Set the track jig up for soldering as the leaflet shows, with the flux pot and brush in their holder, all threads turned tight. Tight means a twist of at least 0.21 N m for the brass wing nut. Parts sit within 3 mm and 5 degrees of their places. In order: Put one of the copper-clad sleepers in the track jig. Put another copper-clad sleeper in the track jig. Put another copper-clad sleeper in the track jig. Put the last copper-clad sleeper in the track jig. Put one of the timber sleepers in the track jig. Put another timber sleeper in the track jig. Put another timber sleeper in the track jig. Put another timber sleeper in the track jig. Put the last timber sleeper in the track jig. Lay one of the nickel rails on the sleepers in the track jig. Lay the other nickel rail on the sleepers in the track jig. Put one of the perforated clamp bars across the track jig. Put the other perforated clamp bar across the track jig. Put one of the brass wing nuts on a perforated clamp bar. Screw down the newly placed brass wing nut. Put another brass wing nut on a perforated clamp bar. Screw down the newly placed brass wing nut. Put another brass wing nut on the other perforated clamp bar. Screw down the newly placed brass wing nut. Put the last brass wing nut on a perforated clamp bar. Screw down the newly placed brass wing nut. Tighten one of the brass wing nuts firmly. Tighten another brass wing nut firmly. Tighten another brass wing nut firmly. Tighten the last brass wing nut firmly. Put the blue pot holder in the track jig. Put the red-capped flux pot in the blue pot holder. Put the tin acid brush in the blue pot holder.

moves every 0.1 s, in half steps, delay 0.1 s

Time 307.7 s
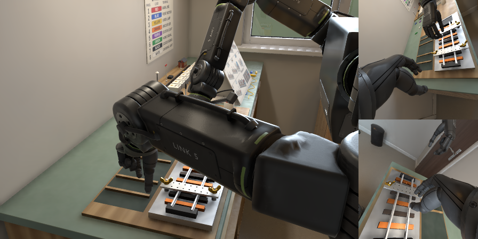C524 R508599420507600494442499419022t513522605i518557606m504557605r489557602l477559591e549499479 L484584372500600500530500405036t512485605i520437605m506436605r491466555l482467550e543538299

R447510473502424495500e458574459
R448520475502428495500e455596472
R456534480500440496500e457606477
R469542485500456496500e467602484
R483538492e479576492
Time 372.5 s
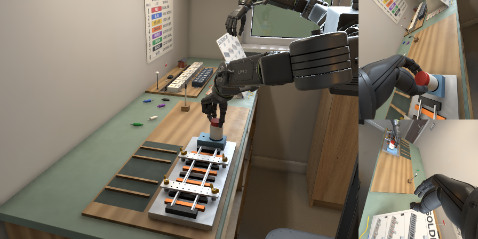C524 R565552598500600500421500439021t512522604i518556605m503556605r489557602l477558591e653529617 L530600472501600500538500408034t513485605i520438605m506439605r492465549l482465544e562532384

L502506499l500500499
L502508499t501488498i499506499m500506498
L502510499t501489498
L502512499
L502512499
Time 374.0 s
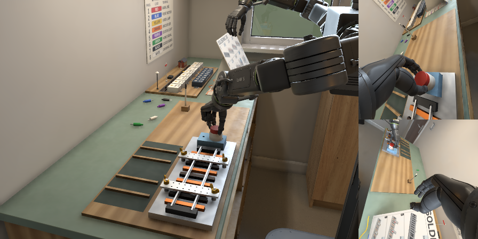C524 R565552597500600500421500439021t512522604i518556605m503556605r489557602l477558591e653529617 L530606472501600500538500408034t513485604i520438605m506439605r492465550l482466545e561534385

Lt501486497l500500499
Lt500494499i500503499m500503499
Lt500501500i500499500m501499500r500500501l500501501
Lt500502500m501498500
Lt500502500i500498500m500498500
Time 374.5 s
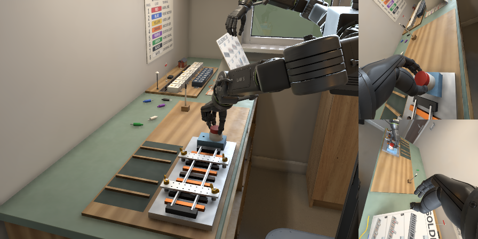C524 R565552598500600500421500439021t512522604i518556605m503556605r489557602l477558591e653529617 L530606472501600500538500408035t513486604i520437605m506438605r492465550l482467545e561534385

Lt500502500i500497500m500498500
Lt500504500i500496500m500496500
Li500496500m500495500r500500502l500500501
Li500497500l500500502
Lm500497500l500500503
Lr500500502
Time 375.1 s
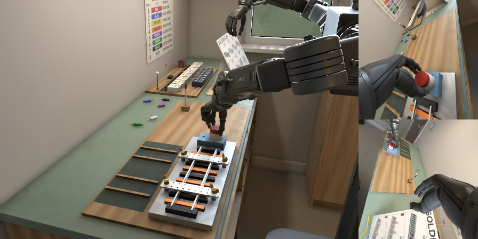C524 R565552597500600500421500439021t512522604i518556605m503556605r489557602l477558591e653529617 L530606472501600500538500408046t513490604i520432605m506432605r492465552l482467547e561534385

hold
Lr500500502l501500501
hold
Ll500500501
Lr500501501
hold
L501494497
L501476497
L500456504
L496436526
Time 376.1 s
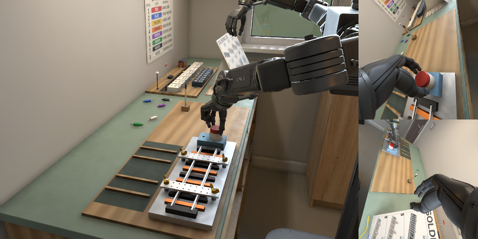C524 R565552598500600500421500439021t512522604i518556605m503556605r489557602l477558591e653529617 L530606472501600500538500408047t513491604i520432605m506431605r492466555l482467550e561533385

L490430552501498502500t500496500i500504500m500504500
L482440584t500490500i500510500m500509500
L474456607500496500500t500488500i500512500m500512500
L471470621t500497500i499501500m500501500
L471478626500496500500i499500500m500501500e432474616
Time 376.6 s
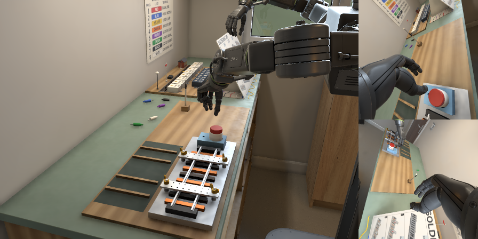C524 R565552597500600500421500439021t512522604i518556605m503556605r489557602l477558591e653529617 L527594481500600500539500408034t513485604i520438605m506437605r492466555l482467550e554528393

L472482627t500498500i500503500m500504500e441478621
L471482626501496502500m500505500e450484626
L471482626t500495500m500504500e458490627
L469484626503496501500e468496623
L469484626503496501500t500501500e476500626
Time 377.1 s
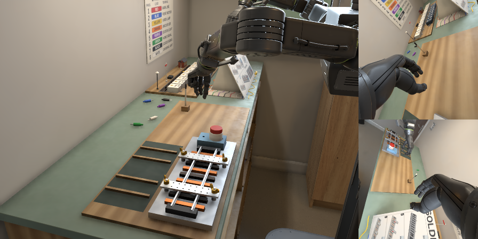C524 R565552598500600500421500439021t512522604i518556605m503556605r489557602l477558591e653529617 L521590507501600499541499409024t513480604i520444605m506443605r492466555l482467550e542524418

L469486626503494501500t500499500i500499500
L469484626i500499500
L471486626502496504500
L471492626502496504500
L472502618i500501500
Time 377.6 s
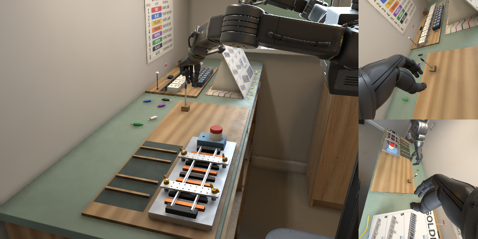C524 R565552598500600500421500439021t512522604i518556605m503556605r489557602l477558591e653529617 L513586536501600499544499410021t513478604i520444605m506444605r492466555l482467550e539525444

L476518597501496502500e520536613
L482530571
L489534540
L494528516
L499518503
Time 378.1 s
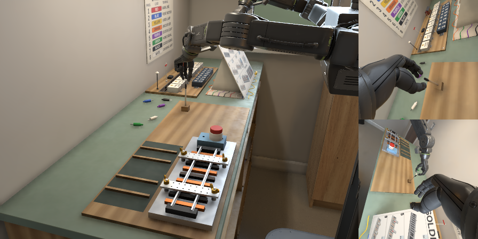C524 R565552598500600500421500439021t512522604i518556605m503556605r489557602l477558591e653529617 L509590556501600499546499411020t513477604i520445605m506444605r492466555l482467550e542532465

L501508497
hold
hold
hold
hold
hold
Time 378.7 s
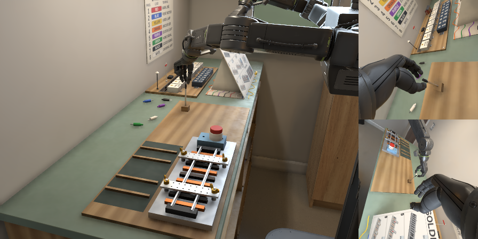C524 R565552598500600500421500439021t512522604i518556605m503556605r489557602l477558591e653529617 L508592556500600500546499411020t513477604i520445605m506444605r492466555l482467550e542533466

L500498496
hold
L502498495
L502498495
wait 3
L503512497499500498500
L506524498
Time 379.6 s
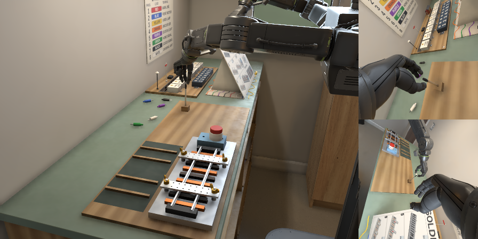C524 R565552598500600500421500439021t512522604i518556605m503556605r489557602l477558591e653529617 L508592556500600500546499411020t513477604i520445605m506444605r492466555l482467550e542533465

L506528498498500496500
L503524497
L503514497
hold
L503502497
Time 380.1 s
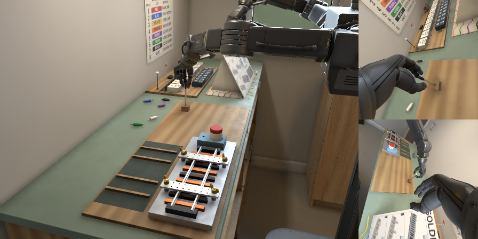C524 R565552598500600500421500439021t512522604i518556605m503556605r489557602l477558591e653529617 L508597556502600499546498411020t513477604i520445605m506444605r492466555l482467550e542536466

Lt500498500i500503500m500503500
Lt500495500i500505500m500505500
Li500505500m500505500
Lt500496500i500505500m500505500
Lt500496500i500505500m500505500
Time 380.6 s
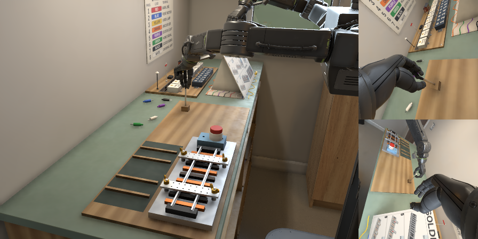C524 R565552598500600500421500439021t512522604i518556605m503556605r489557602l477558591e653529617 L509597556502600499546498411012t513474604i520449605m506449605r492466555l482467550e542536466

Lt500496500i500505500m500505500
Lt500496500i500505500m500506500
Lt500495500i500505500m500505500
Lt500499499i499502499m500501499
Lt500496499i499502499m499501499r500500499l501500499
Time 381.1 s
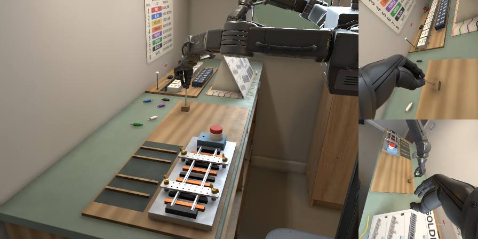C524 R565552598500600500421500439021t512522604i518556605m503556605r489557602l477558591e653529617 L509597556502600499546498411001t513469605i521455606m506456606r492466555l482467550e542536466

Lt500496498i499501499r500500498l501500498
hold
Lm500501499r500500498
hold
hold
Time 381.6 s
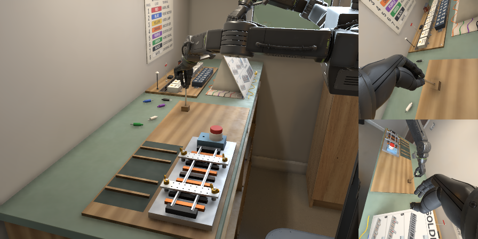C524 R565552598500600500421500439021t512522604i518556605m503556605r489557602l477558591e653529617 L509597556502600499546498411001t513469604i520455606m505455605r492466553l482467548e542536466

L501486497
L502470495
L504446489
L505430476e495454474
L509428444501500502500
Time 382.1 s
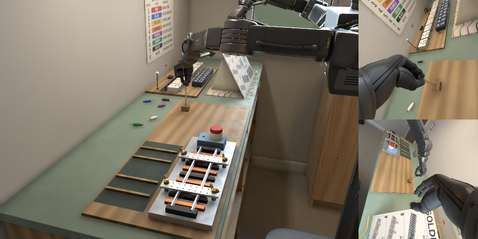C524 R565552598500600500421500439021t512522604i518556605m503556605r489557602l477558591e653529617 L509593556502600499546498411001t513469604i520455606m505455605r492466552l482467548e542534465

L512438412
L518458386
L520472374e490464376
L522482369e498472374
L521488367e507478373
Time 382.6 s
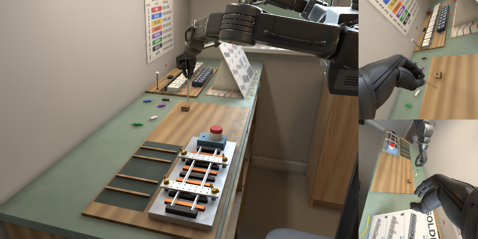C524 R565552598500600500421500439021t512522604i518556605m503556605r489557602l477558591e653529617 L511582539501600500546499411001t513468604i520455606m505455605r492466552l482467548e539524447

L521490367e514488374
L521492367500500500500e522492373
L521492367
L523492366
L523492366
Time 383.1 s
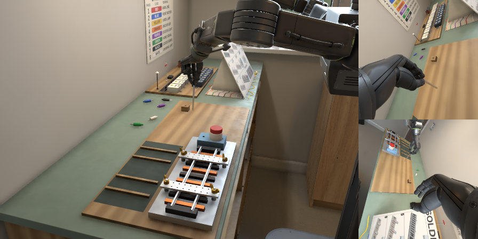C524 R565552598500600500421500439021t512522604i518556605m503556605r489557602l477558591e653529617 L515580512500600500546500411001t513468604i520455606m505455605r492466552l482467548e542520420

L521494367
L521498367e562518386
L521506371e569520392
L518520390
L515534418t500498500i499503499l500500499
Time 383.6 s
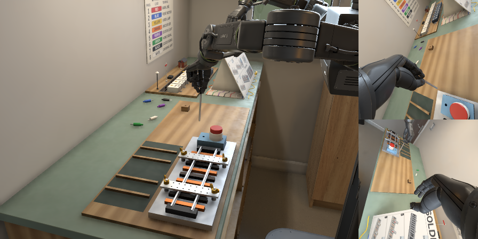C524 R565552598500600500421500439021t512522604i518556605m503556605r489557602l477558591e653529617 L519579486500600501546501411001t513468604i520455606m505455605r492466552l482467548e554524395

L508538449
L504534474
L502520490
hold
hold
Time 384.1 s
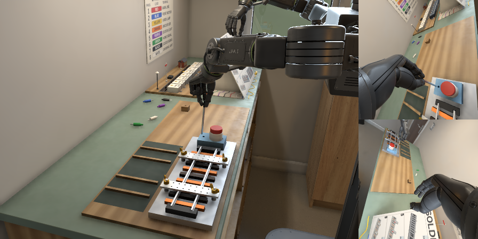C524 R565552597500600500421500439021t512522604i518556605m503556605r489557602l477558591e653529617 L520586475501600500546500411001t513469605i520456605m505455605r492466552l482467547e560528386

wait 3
L502500499
L503500501
L503500501501500502500
hold
hold
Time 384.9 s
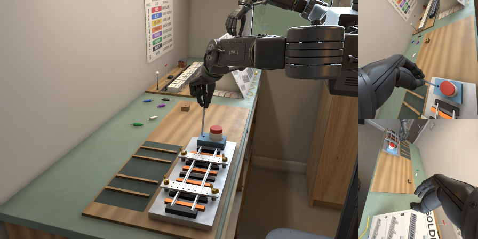C524 R565552598500600500421500439021t512522604i518556605m503556605r489557602l477558591e653529617 L521586475500600500546500411001t513469605i520456605m505455605r492466552l482467547e560528387

hold
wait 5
L499500498497500493500
L497502499497500488500
L498504501497500488500
L500504500
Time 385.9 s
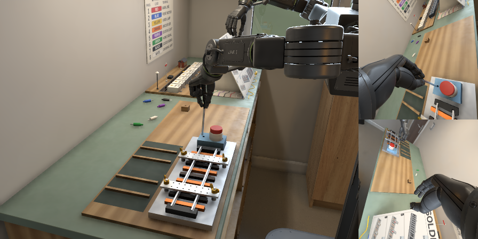C524 R565552597500600500421500439021t512522604i518556605m503556605r489557602l477558591e653529617 L520586475503600499546498411001t513469605i520456605m505455605r492466552l482467547e559528387

hold
hold
L502500499
hold
hold
Lt499497499i500502499
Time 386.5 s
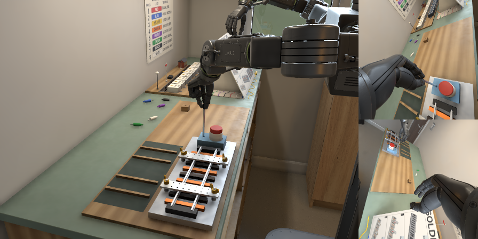C524 R565552597500600500421500439021t512522604i518556605m503556605r489557602l477558591e653529617 L520587475506600498546496411001t513469605i520456605m505455605r492466552l482467547e558528388

L501500497499500498500
L501502497
L501504497
L502506499
L502510499
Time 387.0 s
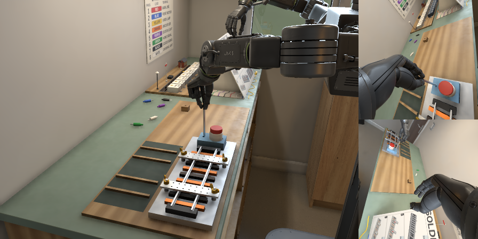C524 R565552597500600500421500439021t512522604i518556605m503556605r489557602l477558591e653529617 L520587475507600498546495411000t512469604i520456605m505455605r492466552l482467547e558528388

L502514499t501497499
L502516499
L502514499m500502500
L502514499
L502514499
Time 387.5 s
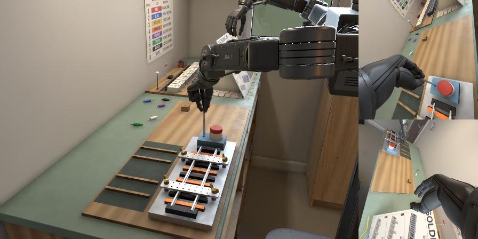C524 R565552598500600500421500439021t512522604i518556605m503556605r489557602l477558591e653529617 L520590475507600498546495411000t512467604i520457605m505456605r492466552l482467547e558529389

L503514497
L502514499
L502512499
L501510502
Lt501498500
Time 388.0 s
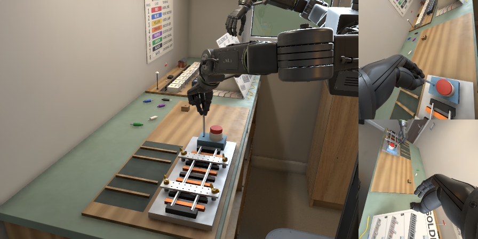C524 R565552598500600500421500439021t512522604i518556605m503556605r489557602l477558591e653529617 L520593475507600498546495411000t512467604i520457605m505458605r492466552l482467547e557530389

L502502499
hold
hold
hold
L502492499i499502500
L502484499
